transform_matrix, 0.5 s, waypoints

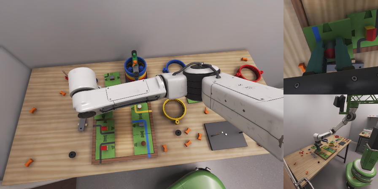R 755 211 65, 0 0 -100, -92 40 0, 21. Base. Head -30 65. Camera 495 165 646, 37 -21 -91, -50 -87 0
matrix: -0.402 -0.915 0.000 0.755 -0.915 0.402 -0.003 0.211 0.003 -0.001 -1.000 0.065; gripper: 0.021
base: 0.000 0.000 0.000
head: -0.524 1.135

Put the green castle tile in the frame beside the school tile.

matrix: -0.404 -0.915 0.000 0.756 -0.915 0.404 -0.003 0.209 0.003 -0.002 -1.000 0.066; gripper: 0.016
head: -0.525 1.133
